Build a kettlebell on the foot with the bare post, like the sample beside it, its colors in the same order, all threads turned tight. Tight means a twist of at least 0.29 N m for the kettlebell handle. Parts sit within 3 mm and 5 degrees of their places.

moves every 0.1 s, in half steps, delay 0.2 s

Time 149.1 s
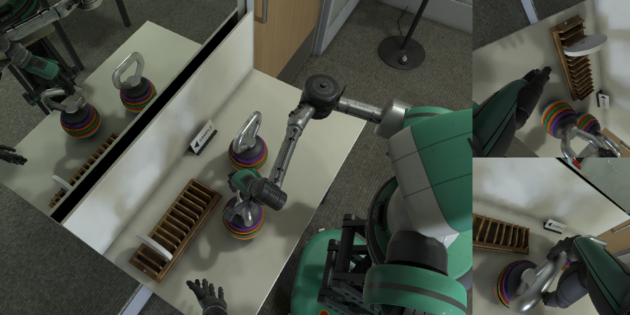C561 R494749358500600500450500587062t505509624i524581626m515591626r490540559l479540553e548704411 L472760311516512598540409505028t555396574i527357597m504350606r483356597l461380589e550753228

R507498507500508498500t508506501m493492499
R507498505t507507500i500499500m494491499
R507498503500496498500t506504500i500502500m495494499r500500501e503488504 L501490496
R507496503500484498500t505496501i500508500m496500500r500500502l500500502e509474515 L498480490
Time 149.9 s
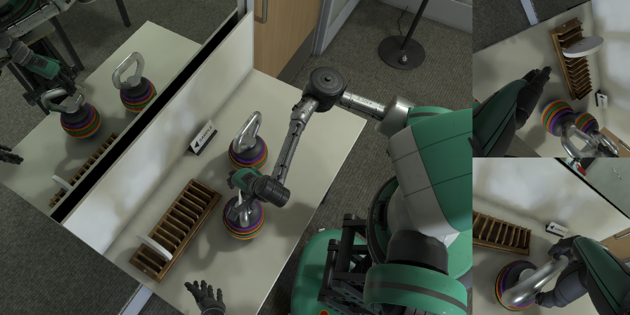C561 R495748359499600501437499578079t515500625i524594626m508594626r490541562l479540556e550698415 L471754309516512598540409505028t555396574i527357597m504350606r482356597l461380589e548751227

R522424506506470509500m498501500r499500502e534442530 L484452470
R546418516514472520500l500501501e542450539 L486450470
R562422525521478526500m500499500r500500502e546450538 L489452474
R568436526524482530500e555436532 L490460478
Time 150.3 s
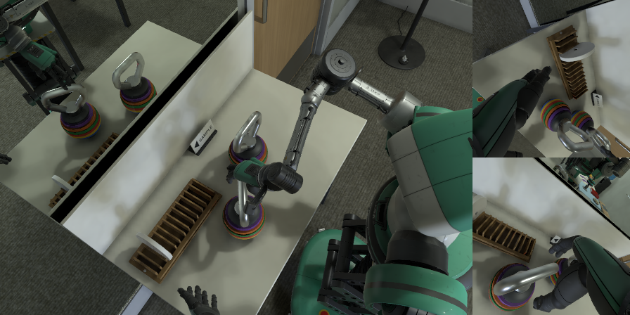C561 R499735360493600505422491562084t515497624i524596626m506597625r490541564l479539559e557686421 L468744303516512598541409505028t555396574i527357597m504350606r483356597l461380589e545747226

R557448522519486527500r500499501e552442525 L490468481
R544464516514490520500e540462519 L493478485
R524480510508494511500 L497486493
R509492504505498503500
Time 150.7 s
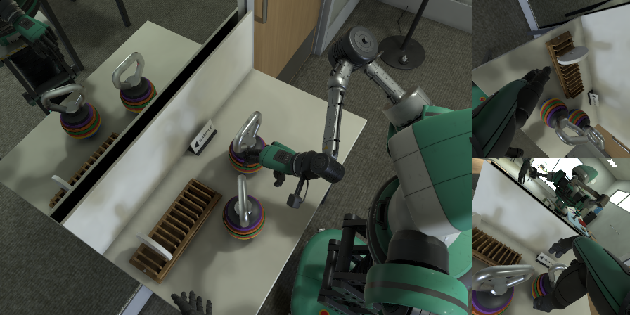C561 R510724365473595517420468551084t515497624i524596626m506596625r490540566l479539559e567675426 L466738299516512598541409504028t555396574i527357597m504350606r482356597l461380589e543744226

hold
hold
hold
hold
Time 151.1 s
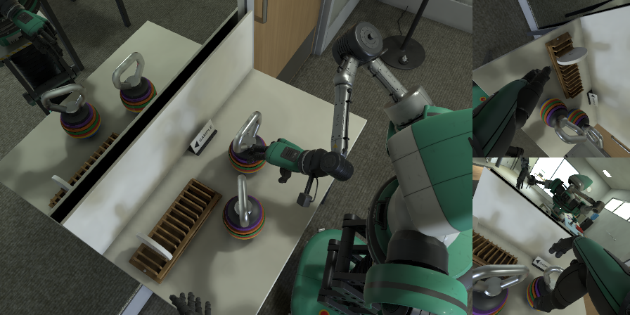C561 R511723366471594518420466550084t515497624i524596626m506596625r490540566l479539559e568674427 L466737298516512598541409504028t555396574i527357597m504350606r482356597l461380589e543743226

hold
hold
hold
hold
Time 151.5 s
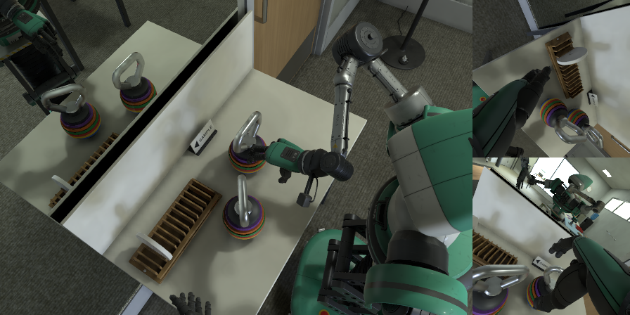C561 R511723366472594518420466550084t515497624i524596626m506596625r490540566l479539559e568674427 L466737298516512598541409504028t555396574i527357597m504350606r482356597l461380589e543743226

hold
hold
hold
hold
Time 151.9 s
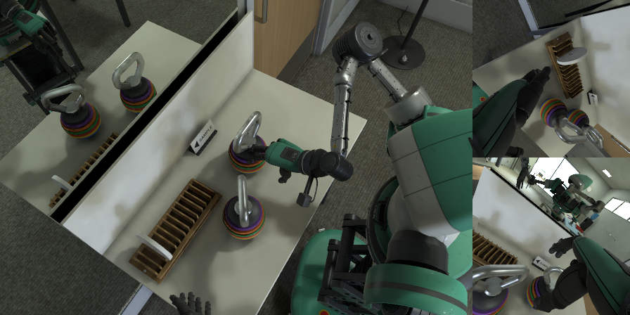C561 R511723366472594518420466550084t515497624i524596626m506596625r490540566l479539559e568675427 L466737298516512598541409504028t555396574i527357597m504350606r483356597l461380589e543744226

done
